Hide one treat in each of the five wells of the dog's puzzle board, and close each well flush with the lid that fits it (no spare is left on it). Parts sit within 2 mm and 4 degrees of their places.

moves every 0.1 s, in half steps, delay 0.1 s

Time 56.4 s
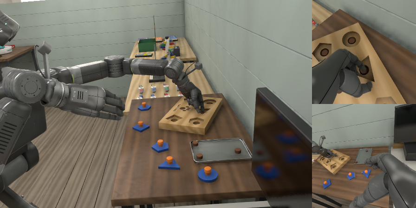C523 R453576425503564577600503494096t515488623i521606624m504606625r487607622l472604602e389603349 L536634536523585453453467418018t515476624i515429626m507457574r490459566l479461559e440586571

L510476521i500501500
L508482518
hold
hold
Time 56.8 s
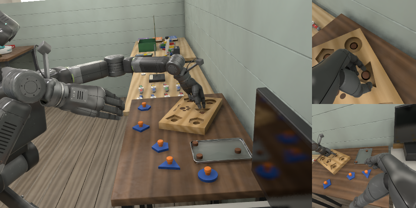C523 R453576425503564577600502494096t515488623i521606624m504606625r487607622l472604602e389603349 L538631539523585453453467418018t515476624i515430626m507457574r490459566l479461559e440586571

hold
L499488487
L504480472
L510480447503502497500
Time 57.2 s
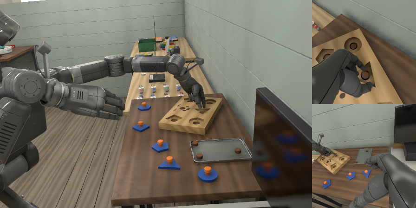C523 R453576425503564577600502494096t515488623i521606624m504606625r487607622l472604602e389603349 L538630537523585453453467418018t515476624i515430626m507457574r490459566l479461559e441585570

L515486425506502493500
L519492408507504489500
L521496396507504487500e537496445
L522498392507504487500
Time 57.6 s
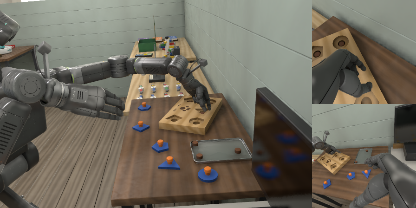C523 R453576424503564577600502494096t515488623i521606624m504606625r487607622l472604602e389603349 L542628522527585455450473418018t515476624i515430626m507457574r490459566l479461559e446585563

L522496392509504488500
L520498392509504488500
L522498394509504488500
L522498392507504487500e532498413
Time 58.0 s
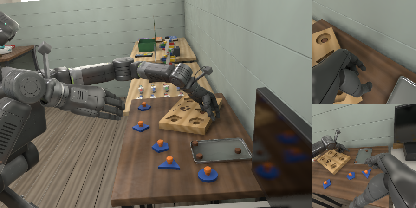C523 R453576424503564577600502494096t515488623i521606624m504606625r487607622l472604602e389603349 L547628500533586460446482418018t515476624i515430626m507457574r490459566l479461559e454585550

L522498392507504487500
L522498392507504485500
L520502394509504488500
L518510402507504487500
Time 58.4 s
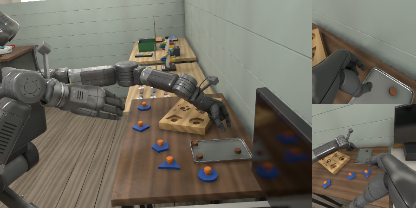C523 R453576424503564577600502494096t515488623i521606624m504606625r487607622l472604602e389603349 L552628478539584463442492419018t515476624i515430626m507457574r490459566l479461559e459585531

L517516416507504489500
L512522435506504491500
L508522455504502493500
L503514476
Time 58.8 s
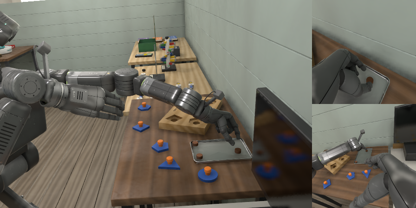C523 R453576424503564577600502494096t515488623i521606624m504606625r487607622l472604602e389603349 L556632462543584466439499420018t515476624i515430626m507457574r490459566l479461559e460588512

hold
hold
hold
hold
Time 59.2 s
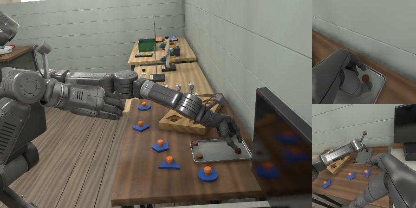C523 R453576424503564577600502494096t515488623i521606624m504606625r487607622l472604602e389603349 L557634460545583466440500420018t515476624i515430626m507457574r490459566l479461559e460590509

hold
L497498503
hold
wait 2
L503510507
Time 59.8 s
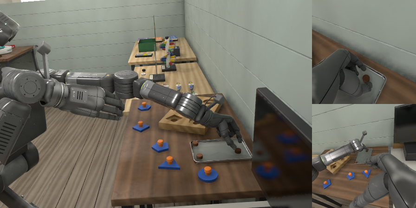C523 R453576424503564577600502494096t515488623i521606624m504606625r487607622l472604602e389603349 L556634460545583466440500420018t515476624i515430626m507457574r490459566l479461559e460590509

L506524510
L504532509e498512489
L501526504
R498498502 L498514502
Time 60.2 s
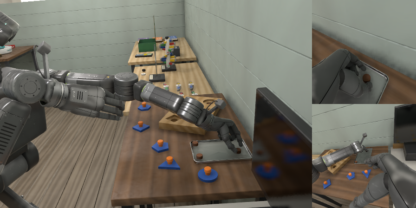C523 R453576424503564577600502494096t515488623i521606624m504606625r487607622l472604602e389603349 L558639461545583466440500420018t515476624i515430626m507457574r490459566l479461559e460592508

hold
L498498502
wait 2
Lt500495500i500507500
Lt500489500i501512500
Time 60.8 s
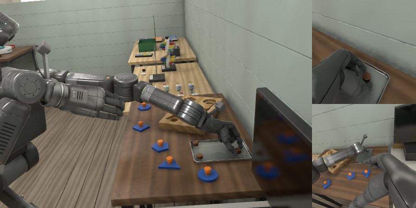C523 R453576424503564577600502494096t515488623i521606624m504606625r487607622l472604602e389603349 L558640461545583466439500420018t515476624i515430626m507457574r490459566l479461559e460592508

Lt500496500i500505499
Lt500495499i500506498m500500497r500500498l500500498
Lt500494498i501506498r500500497
Li501506499m500500497l500500497
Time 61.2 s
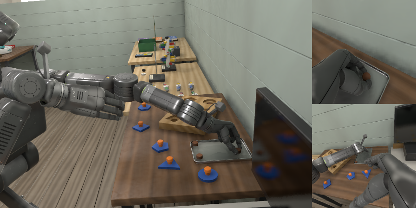C523 R453576424503564577600502494096t515488623i521606624m504606625r487607622l472604602e389603349 L558640461545583466440500420008t515470624i515437625m507456573r490460565l479461558e460592508

L495488503t500494499m500500497r500500497
L492472508l500499498
L481454520m500500498r500499498
L467442536500496500500
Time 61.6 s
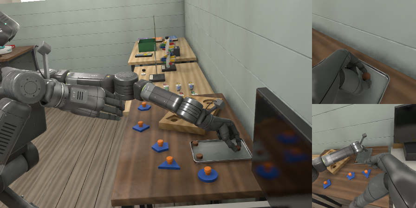C523 R453576424503564577600502494096t515488623i521606624m504606625r487607622l472604602e389603349 L557637462545583466440500420008t515470624i516438626m507456569r490460562l478460556e460591510

L453444555500492500500
L439458570500492500500e494474599
L430474583500490500500t500494499m500500499l501500499e486480608
L425488588500490502500t500493498i501507498r500500499e478488606
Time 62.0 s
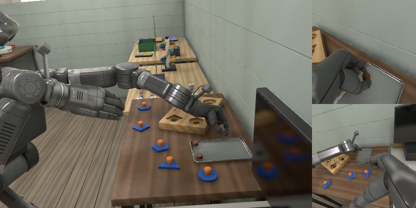C523 R453576424503564577600502494096t515488623i521606624m504606625r487607622l472604602e389603349 L547628474547583469444501417008t515470624i516438626m507456569r490459561l478460555e460586527

L425496588500490502500t500492498m500500498r500500498e471496600
L423498589500490500500i501508498m500499498r499499498l500500498e466498597
L423498587500490500500t501492498m500499498l500499498e461498592
L425500588500490502500m500500498r500499498e456500587
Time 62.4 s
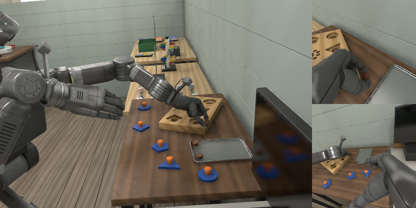C523 R453576424503564577600502494096t515488623i521606624m504606625r487607622l472604602e389603349 L532627492549582472450500414007t515469624i516438626m507456567r490458559l479460553e454584548

L425500588500490502500e450500585
L423502587502490502500
L426506584502490500500
L431508579500490500500
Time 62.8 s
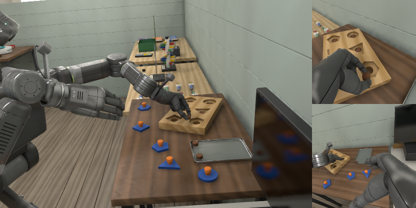C523 R453576425503564577600502494096t515488623i521606624m504606625r487607622l472604602e389603349 L517627510550583475456500410007t515469624i515438626m507456565r490458558l479459552e444584566

L442510569500492502500
L456508552500494502500i501507498
L470506532t501493498
L485502513t500495499i500505499m499500501r500500501l500501501
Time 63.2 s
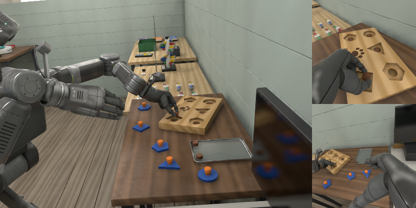C523 R453576425503564577600502494096t515488623i521606624m504606625r487607622l472604602e389603349 L506630523551583478460500408007t515469624i515438626m507456565r490458558l479459552e433586578

Lm499500502r500501502
Li501505499l500501502
Lm500500502
hold
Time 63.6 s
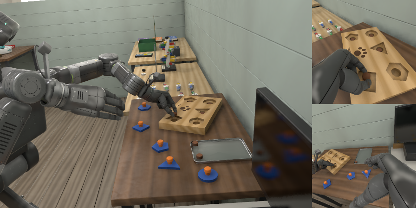C523 R453576424503564577600503494096t515488623i521606624m504606625r487607622l472604602e389603349 L505630524551583478461500408008t515469624i515437626m506456567r490459559l478460554e432586579

hold
hold
L498496498
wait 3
L495512497
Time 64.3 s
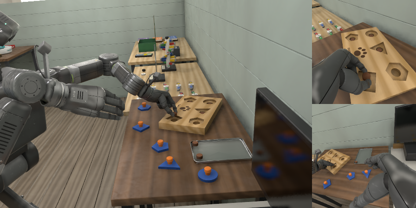C523 R453576425503564577600502494096t515488623i521606624m504606625r487607622l472604602e389603349 L505630524551583478461500408008t515469625i516437626m506456568r490459560l478460554e432586579

L493526496
L495528497
L496520499
L498508500
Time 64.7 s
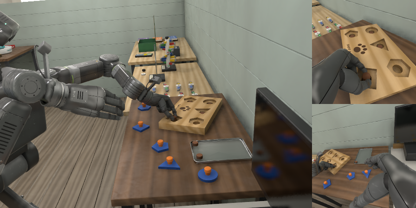C523 R453576425503564577600502494096t515488623i521606624m504606625r487607622l472604602e389603349 L505635524551583478461500408008t515469625i516437626m506456568r490459560l478460554e432587579

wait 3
Lt500497499i500503499
Lt501500500i500501500
Lt500501500i500499500
Lt500502500i500498500
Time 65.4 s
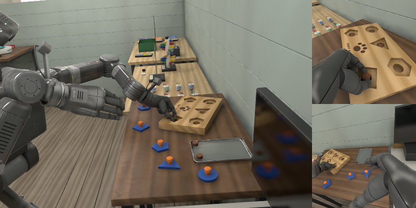C523 R453576425503564577600502494096t515488623i521606624m504606625r487607622l472604602e389603349 L505636524551583478461500408008t515470625i516437626m506456568r490459560l478460554e432587579

Lt500502500i500498500
Lt500503500i500497500
Li500496500m500500502r500500502l500500502
Li500498500
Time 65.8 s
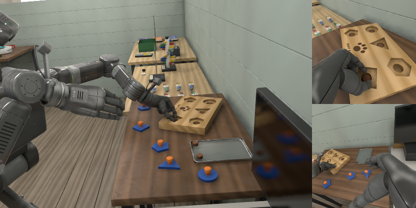C523 R453576425503564577600502494096t515488623i521606624m504606625r487607622l472604602e389603349 L505636524551583478461500408012t515472625i516434626m506456568r490459560l478460554e432587579

Lm500500502
Lm500500502r500500502l500500502
Lm500500502
L498494500m500500502
L498490500497500503500r500501501l501501501
L500486500489500512500m500500501r500501501e495486505
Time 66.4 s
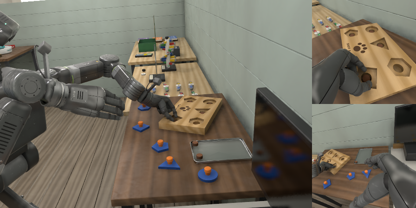C523 R453576425503564577600502494096t515488623i521606624m504606625r487607622l472604602e389603349 L505636524551583478461500408014t515473625i516432626m506456571r490459563l478460558e432587579

L500482500481502520500m500500502r500500502
L500482502476502523500i499501499r500500502l500500501
L500484500476502525500
L500484498476502525500
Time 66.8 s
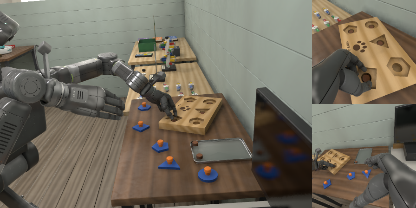C523 R453576425503564577600502494096t515488623i521606624m504606625r487607622l472604602e389603349 L505633524541585468461485409014t515474625i516432626m506456573r490459565l479461559e430585580

L500486498482502518500
L498490498490502510500
hold
Lm500500501
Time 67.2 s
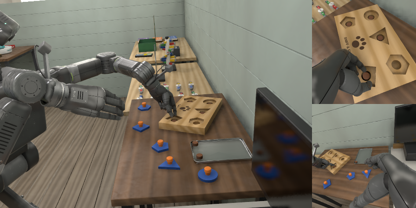C523 R453576425503564577600502494096t515488623i521606624m504606625r487607622l472604602e389603349 L505631523529585456463468413014t515474625i515433625m506456574r490459566l478461559e429584581

L498498500
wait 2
R491498484 L501488488t500503500i500497500
R485498466 L505480470
R479498448 L510480445503498495500
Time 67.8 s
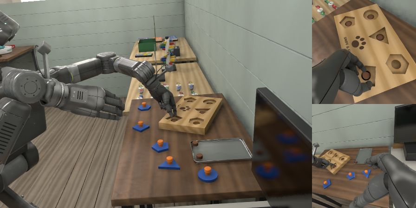C523 R453576424503564577600502494096t515488623i521606624m504606625r487607622l472604602e389603348 L505631523528585456463468413015t515474625i515432625m506456574r490459566l478461559e430584581

R476498441 L517486424508496492500
R476498441 L521492406510496490500e570492425
R479498446 L523496397510496490500e573490412
R481498455 L524498393511496488500e572492399
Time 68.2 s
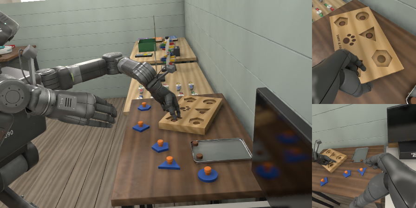C523 R449576413503564577600502494096t515488623i521606624m504606625r487607622l472604602e381604344 L509628509533586460463473411018t515477625i515430625m506456575r490459566l478461559e440583571

R485498468 L524498393513496489500e565496392
R489498483 L524496393513496489500e555498389
L524498391511496488500e549498380
L524500391511494486500
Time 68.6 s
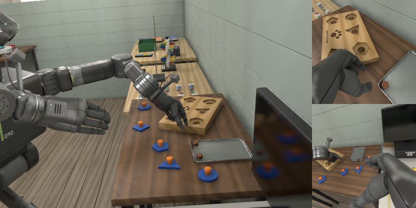C523 R446576406503564577600502494096t515488623i521606624m504606625r487607622l472604602e376605341 L514628487541586469464484408018t515477625i515430625m506456575r490459566l478461559e454582549

L526502393511494486500
L522510402511496488500
R498496502 L519518414510498490500
L514522436508498492500e503512413
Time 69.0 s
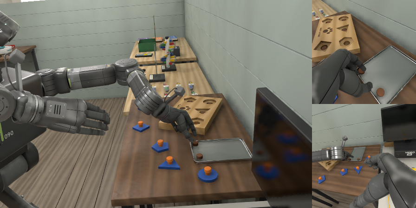C523 R446576405503564577600502494096t515488623i521606624m504606625r487607622l472604602e376605341 L520629465549584478467494406018t515477625i515430625m506456575r490459566l478461559e460583525

L510522455506498493500e498510436
L505512477
hold
hold
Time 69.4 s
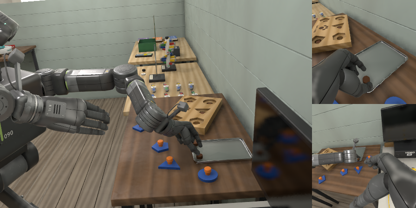C523 R446576405503563577600502494096t515488623i521606624m504606625r487607622l472604602e376604341 L523634455553583483468501405018t515477625i515430625m506456575r490459566l478461559e460585511

hold
hold
hold
R497496503 L499500504
hold
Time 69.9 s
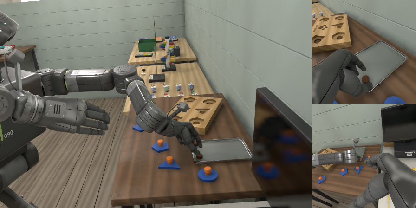C523 R446576405503563577600502494096t515488623i521606624m504606625r487607622l472604602e376605341 L523634455553583482468500405018t515477625i515430625m506456575r490459566l478461559e460585511

hold
hold
L499510506
L500522510500498500500
L500530510
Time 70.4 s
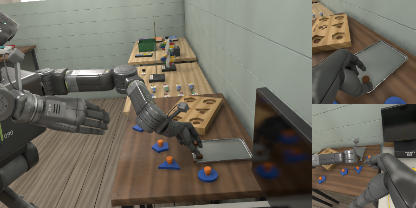C523 R446576406503564577600502494096t515488623i521606624m504606625r487607622l472604602e376604341 L523635455553583482468500405018t515477625i515430625m506456575r490459566l478461559e460586511

L501526504
L500518502
hold
hold
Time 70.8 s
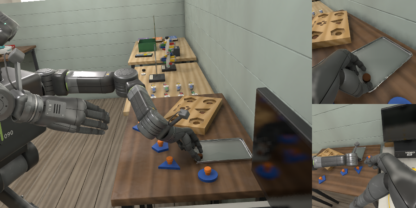C523 R446576406503564577600502494096t515488623i521606624m504606625r487607622l472604602e376604341 L523640456553583483469500405018t515477625i515430625m506456575r490459566l478461559e460589511

Lt500496500i500502500
Lt500490500i500508500
Lt500493500
Lt500494499i501505499m500500498r500500499l501500499
Lt500493498i501505498m500500497r500500497l501500497
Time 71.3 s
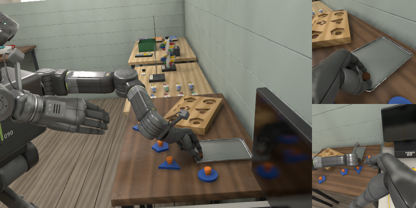C523 R446576406503564577600502494096t515488623i521606624m504606625r487607622l472604602e376604341 L523640456553583483468500405009t516470625i515436625m506456575r490459566l478461559e460589511

Lt500495499i501504499m500500497
Lm500500497r500500497
Lm500500497l500499498
L497494503i500504499m500500497r499499498
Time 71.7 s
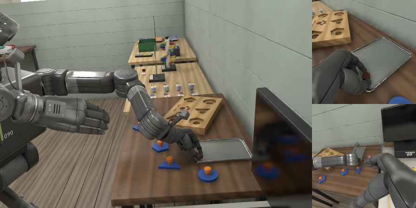C523 R446576406503563577600502494096t515488623i521606624m504606625r487607622l472604602e376604341 L523640456553583483469500405007t515469624i516436625m507456571r491460563l479461556e460589511

L499480506
L501462515
L500448535e502468535
L501442558500502500500
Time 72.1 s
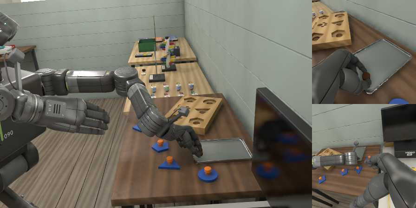C523 R446576406503563577600502494096t515488623i521606624m504606625r487607622l472604602e376604341 L524637457553583483468500405007t515469625i515436625m507456568r490459561l479460555e460587513

L506452583
L507466604498502500500
L507484614500504500500e483490605
L507492614e475490601
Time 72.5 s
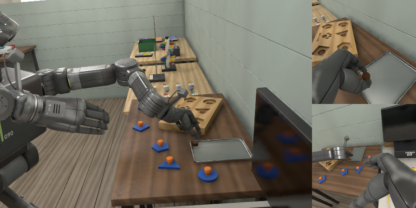C523 R446576406503563577600502494096t515488623i521606624m504606625r487607622l472604602e376605341 L525628473553583482467500405007t515469625i515436625m507456568r490459561l479460555e460582529

L507500616500502500500e470496598
L507502614500502500500e465502595
L507506608e462504586
L507508598500502500500
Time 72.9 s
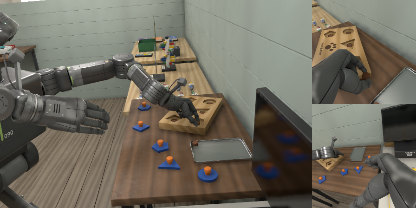C523 R446576406503564577600502494096t515488623i521606624m504606625r487607622l472604602e376604341 L526628496553583480465500406007t515469625i515436625m507456568r490459561l479460555e454581549

L505510577
L504508556
L500506529
L498500510
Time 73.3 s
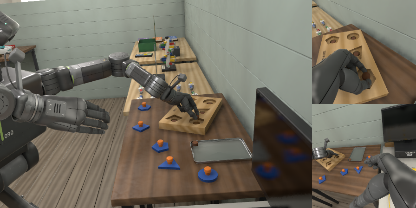C523 R446576406503564577600502494096t515488623i521606624m504606625r487607622l472604602e376605341 L528630513552583480464500407007t515469625i515436625m507456568r490459561l479460555e447582562

hold
L498496500
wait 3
L498498498
hold
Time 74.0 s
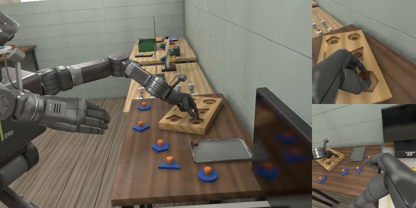C523 R446576406503564577600502494096t515488623i521606624m504606625r487607622l472604602e376605341 L528630514552583480464500407007t515469625i515436625m507456568r490459561l479460555e447583562

hold
hold
L496512499t501496499
L495526497
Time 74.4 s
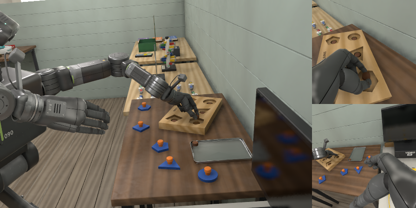C523 R446576406503564577600502494096t515488623i521606624m504606625r487607622l472604602e376605341 L528630514552583480464500407007t515469625i515436625m507456568r490459561l479460555e447583562

L497528497
L498518500
hold
hold
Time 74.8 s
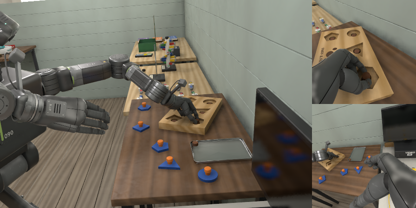C523 R446576406503564577600502494096t515488623i521606624m504606625r487607622l472604602e376605341 L528635513552583480464500407007t516469625i515436625m507456568r490459561l479460555e447585562

hold
Lt500498500i500502500
L498498500t499500500i500501500
Lt500501500i500499500
Lt500502500i500498500
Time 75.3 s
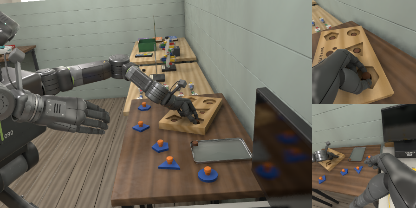C523 R446576406503564577600502494096t515488623i521606624m504606625r487607622l472604602e376605341 L528636514552583480464500407008t516469625i515436626m507456568r490459561l479460555e447585562

Lt500502500i500497500
Lt500502500
Lt500503500i500499500m500500502r500500502l500500502
Lm500501503l500501503
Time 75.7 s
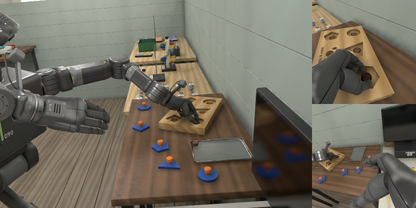C523 R446576406503564577600502494096t515488623i521606624m504606625r487607622l472604602e376605341 L528636514552583480464500407012t515472625i515433625m507456568r490459561l479460555e447585562

Lm500501504r500500502
Lr500500502l501501502
L498496500m500500502r500500502
L498494500m500499502r500500502l500500502
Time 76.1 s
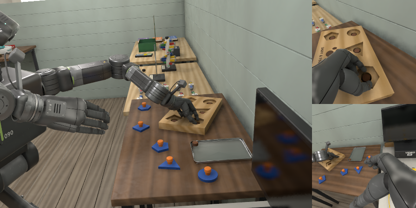C523 R446576406503564577600502494096t515488623i521606624m504606625r487607622l472604602e376605341 L528636514552583480464500407013t515474625i515433626m507457572r490459564l479461558e447585562

L498490502495502505500l500500501
L500484502487502513500r500501501
L502482502480502518500e494484509
L502482502477502521500
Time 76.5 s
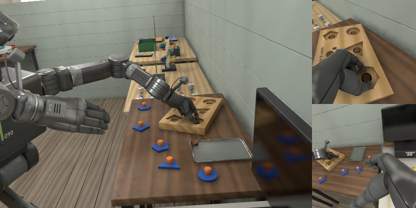C523 R446576406503564577600502494096t515488623i521606624m504606625r487607622l472604602e376605341 L528635514549584476464495407014t515474625i515433626m507456574r490459565l478461559e446584563

L502484502476502525500
L500484500474502525500
L500488498480502518500
L498492500490502510500
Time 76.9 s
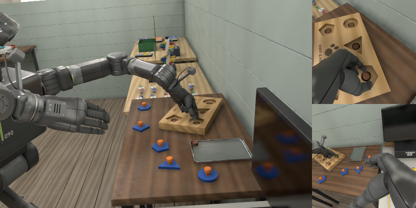C523 R446576406503564577600502494096t515488623i521606624m504606625r487607622l472604602e376605341 L528631513533585459466470411014t515474625i515433626m507456574r490460566l478461559e446582564

L498496500
hold
hold
L498498500
R496492499 L498500500
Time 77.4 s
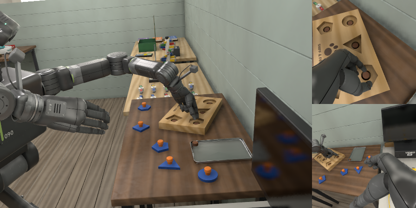C523 R446576406503564577600502494096t515488623i521606624m504606625r487607622l472604602e376605341 L528631513530585457466467412014t515474625i515433626m507456574r490460566l478461559e445582564

R496484501e494482501 Le499490496
R496474501e488470499 Le497480493
R494466501500500498500e485460501 Le497474493
R496466499e487460503 L496502501e498476491
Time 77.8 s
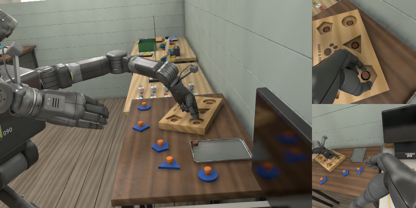C523 R446573406503564577600502494096t515488623i521606624m504606625r487607622l472604602e375601341 L528631513530585457466467412014t515474625i515433626m507456574r490460566l478461559e445580564

R498460498e487454505 Le496472489
R498460498e487452505 Le497468487
R498462500e488454506 L498500500e499470487
R498462500e491456504 Le498474489
